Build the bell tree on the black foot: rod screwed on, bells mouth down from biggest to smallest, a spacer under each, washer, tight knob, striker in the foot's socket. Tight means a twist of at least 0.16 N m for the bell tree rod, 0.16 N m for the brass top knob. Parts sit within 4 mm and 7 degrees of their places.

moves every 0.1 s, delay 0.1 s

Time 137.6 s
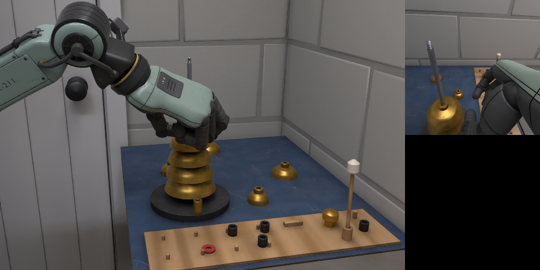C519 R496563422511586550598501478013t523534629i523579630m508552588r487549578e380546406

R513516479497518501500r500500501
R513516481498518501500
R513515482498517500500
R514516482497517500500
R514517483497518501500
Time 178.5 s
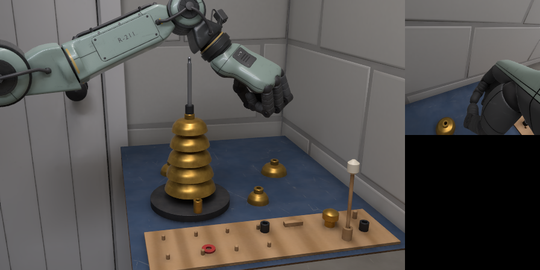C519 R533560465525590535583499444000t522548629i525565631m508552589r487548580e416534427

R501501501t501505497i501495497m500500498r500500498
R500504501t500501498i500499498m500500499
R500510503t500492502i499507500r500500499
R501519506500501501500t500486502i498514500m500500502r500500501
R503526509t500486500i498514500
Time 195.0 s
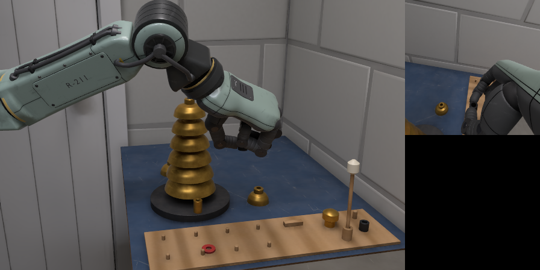C519 R516559420502591542600499498003t523537629i525566631m508554576r487551567e405540403

R480457515500501501500
R480457516500501501500
R479457517
R479458518501500501500
R480462519501501501500
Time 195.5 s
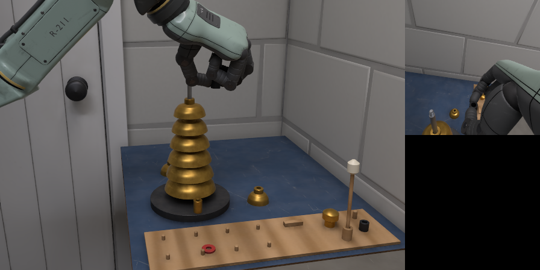C519 R504535429503591542600499495004t523537629i525566631m508554576r487552567e406540405

R481466520500501501500
R483475520500501501500
R486485519
R490497514
R494505509500500501500
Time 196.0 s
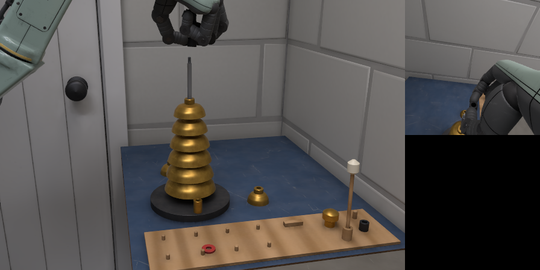C519 R496524439504591542600500492004t523537629i525566631m508554576r487552567e407539409

R497508505
R499508502
R500505500
R500502500
hold
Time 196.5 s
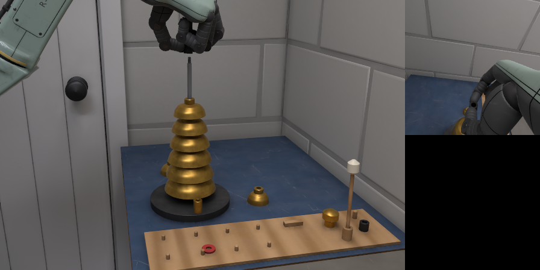C519 R495528440503591542600500492004t523537629i525566631m508554576r487552567e405540410

hold
R501501501
R501503501
R501505501
R500507500
R501508500
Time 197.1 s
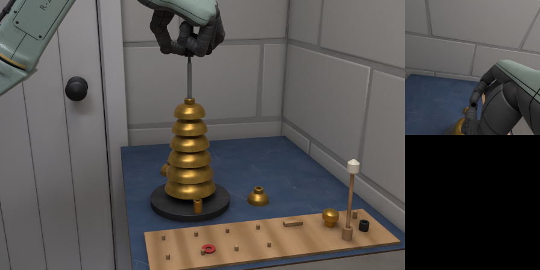C519 R495530441503591542600500492004t523537629i525566631m508554576r487552567e403541410

R501508501
hold
R499501501
R498501500
R498501498
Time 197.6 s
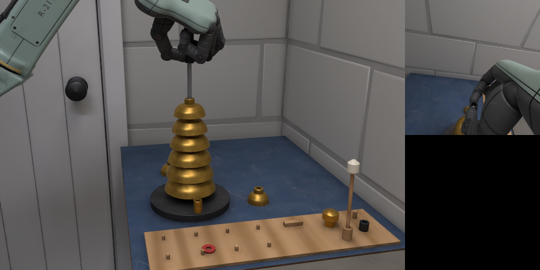C519 R495532441503591542600500492004t523538629i525566631m508554576r487552567e402541410

R500501497
R501501498
R502500500
R502500501
R500502501
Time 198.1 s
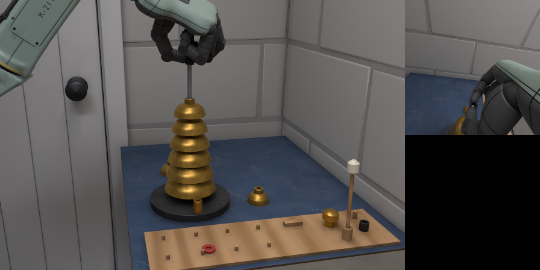C519 R496532441503591542600500492004t523538629i525566631m508554576r487552567e402541410

R499503500
R499502500
hold
hold
R500511500
R500522500
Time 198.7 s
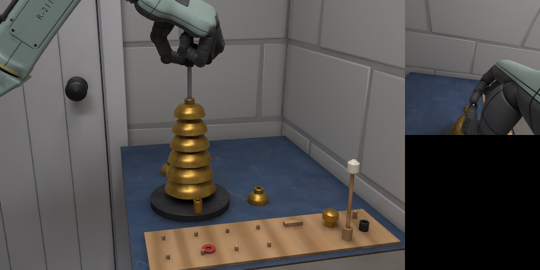C519 R496534441503591542600500492004t523538629i525566631m508554576r487552567e399542409

R500527500
R500527500
R499521500
R500513500
R500507500
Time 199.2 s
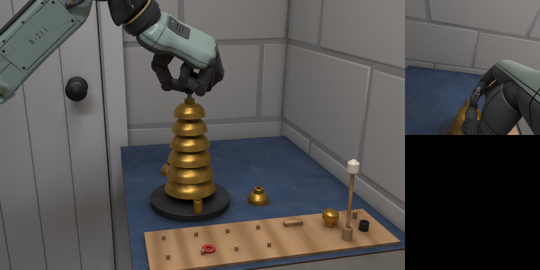C519 R495547441503591542600500493004t523538629i525566631m508554576r487552567e392544409

hold
hold
Rt500506497i501493496
R500499500t500502499i500497499
R500499499t500499500i500501500
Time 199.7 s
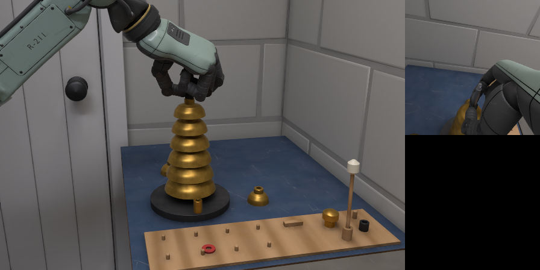C519 R495548441503591542600500492004t523538629i525566631m508554576r487552567e391544409

R500498498
R500498496t500499500
R500497493t500499500i500501500
R499495487t500497500i500503500
R497493482t500493499i499509499m500499504r500498504
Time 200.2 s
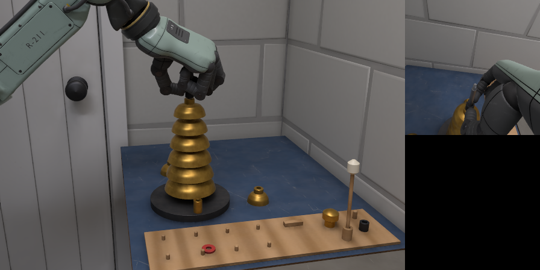C519 R495546437503591542600500492008t523535629i525569631m508554576r487552567e392544408

R491494481500501500500t500494500i499511499m500498508r500498506
R485496484500502500500t499497500i498508499m500498509r500499506
R475500493499503500500t500501500m500500507r500499507
R466504503499504500500t500503500m500500506r500499506
R461508514499505500500t500503500r500498505
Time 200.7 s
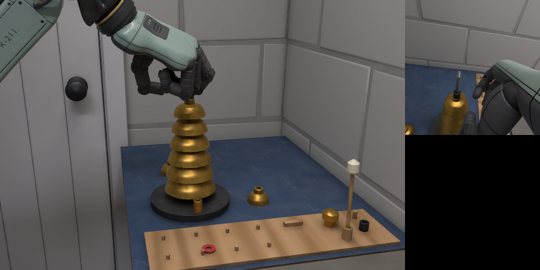C519 R484545431506591541599500488016t522531629i523580630m508552587r487549577e381546407

R461512523498506501500
R469515531498506501500
R479516536499505501500
R489521539500504501500
R497527540500504500500
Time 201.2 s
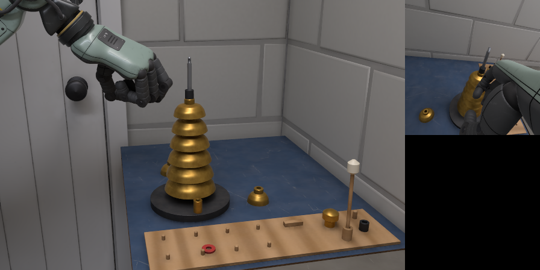C519 R470554449509592538597500477014t522533629i523580630m508552589r487548580e364546405

R503534537501504500500
R507539533502504500500
R511541528502504500500
R515542525502504499500
R517540522502503499500
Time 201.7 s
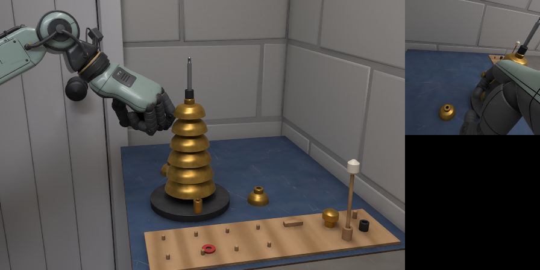C519 R474575467512591538595500469014t522533629i523580630m508552589r487548580e367546405

R517535518502502499500
R515527514
R512518509
R507510504
hold
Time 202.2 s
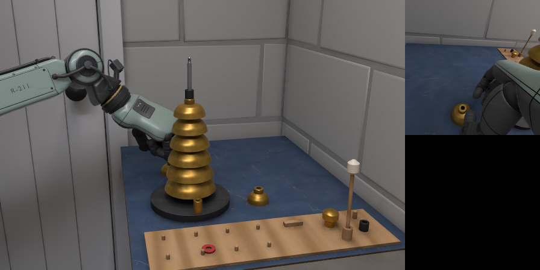C519 R481588474514591540595500468014t522533629i523580630m508552589r487548580e372546409

R500500499500501500500
hold
hold
R503506506
R505512512
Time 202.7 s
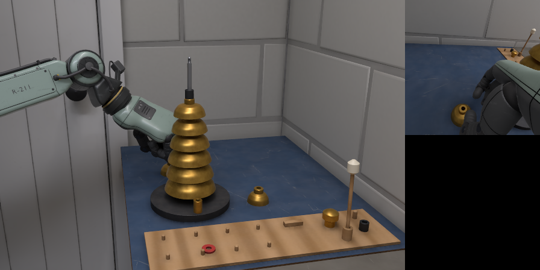C519 R482589475514591540594500467014t522533629i523580630m508552589r487548580e373546409

R504514510
R502514505
R500512501
R500509500
hold
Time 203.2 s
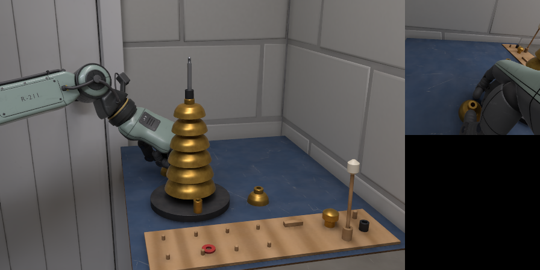C519 R483596478514591540594500467014t522533629i523580630m508552589r487548580e375546411

R500501500
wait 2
Ri500499500
Rt500504500i501495500
hold
Rt500504500i501495500
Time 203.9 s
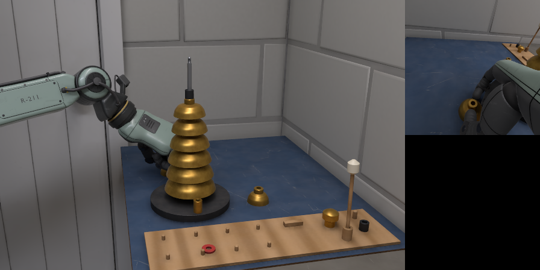C519 R483597478514591540594500467010t522535629i524576630m508552589r487548580e375546411

Ri500496500
Rt500502500i500496500
Rt500502500i500501500
R500501500t500503500
Rt500503500
Rt500504500
hold
Rt499500499i500497499
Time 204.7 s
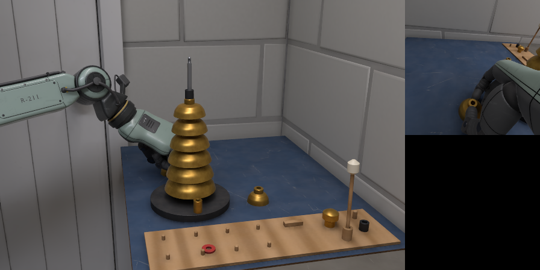C519 R483597478514591540594500467004t523541629i524576631m508552589r487548580e375546411

Rt500504497i501493497m500500497r500501497
Rt501508496i502489495m500500496r500500496
R500500500t501509496m500500496
R500496500t500507497i501492496m500500496r500500497
R500492500t500504498i500495498m500500496r500500497
R500485500t500502499i500497499m500500496r500500497
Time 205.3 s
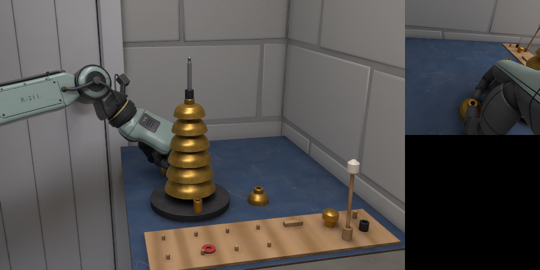C519 R483595478514591540594500467003t522541628i524573630m508552583r487548574e375546411

R500478500m500500496r500501497
R500468498t501503499m500500496r500501497
R500460494t501505498i501495498r500501497
R500454490t501506498m500501498r500501497
R499451487t500507497i501493497
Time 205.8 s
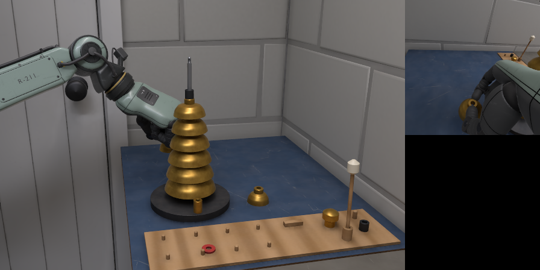C519 R483576475514591540594500466003t523541628i524573630m508553577r487550569e375546411

R499450486t501508496m500502499r500502498
R499450484t501509496i502491496m500501499
R500450483499501501500
R500451482t501510496i502490495
R501452481
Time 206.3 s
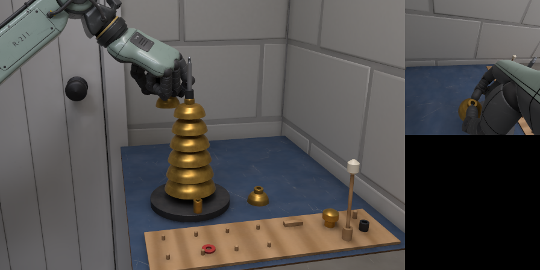C519 R482549466514591539594500466004t523541628i524573630m508554576r487552567e381546414

R502452479
R506453476
R511457473
R516462471500500500500
R519468469500499500500
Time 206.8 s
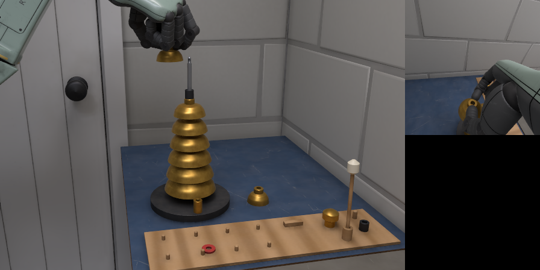C519 R486525452515591539594500466003t523541628i524573630m508554576r487552567e398542418

R519478471500499500500
R517489475
R512500483
R507509490
R503515495
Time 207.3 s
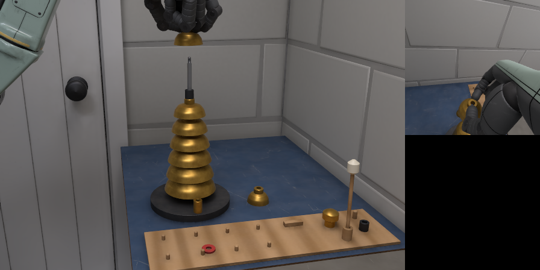C519 R494521440514591540594500467003t523541628i524573630m508554576r487552567e406540414

R500517498
R499515500
R500510500
R500505500
hold
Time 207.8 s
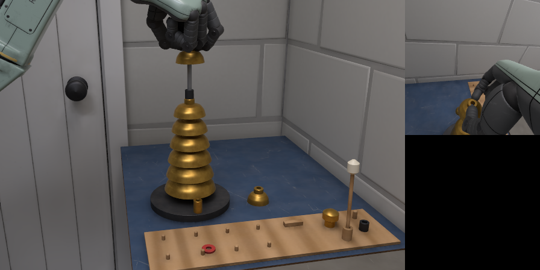C519 R494527440514591540594500467003t523541628i524573630m508554576r487552567e400542413

hold
hold
R500504500
R499509500
R500511500
R501509500
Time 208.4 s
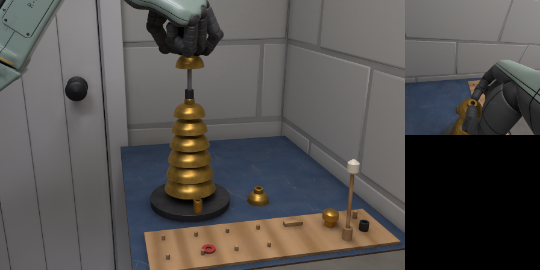C519 R494530440514591540594500467003t523541628i524573630m508554576r487552567e398543412

R500505501
R498501501
R497501500
R498501498
R500500497
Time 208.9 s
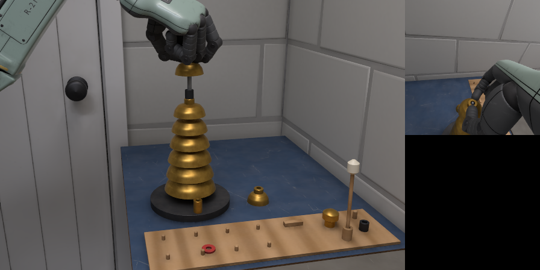C519 R494532440514591540594500466003t523541628i524573630m508554576r487552567e396543412

R502500498
R502500500
R502500501
R501501501
R499503500
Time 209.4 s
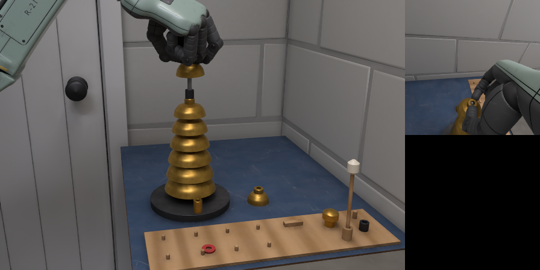C519 R494533440514591540594500467003t523541628i524573630m508554576r487552567e396543412

hold
hold
hold
R499513500
R500525500
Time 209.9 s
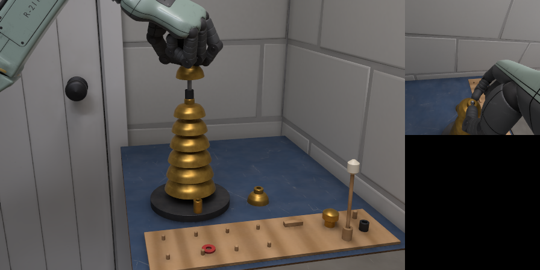C519 R494534440514591540594500466003t523541628i524573630m508554576r487552567e394544412

R500525500
R499517500
R500509500
hold
hold
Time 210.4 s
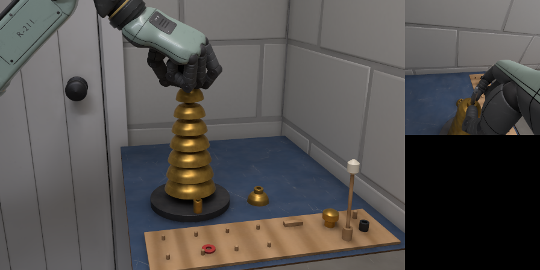C519 R494544440514591540594500467003t523541628i524573630m508554576r487552567e388545411

Rt501507497i501492497
R500499500t500503499i500497499
R499499499t500499500i500501500
R499498499
R499498497t500499500
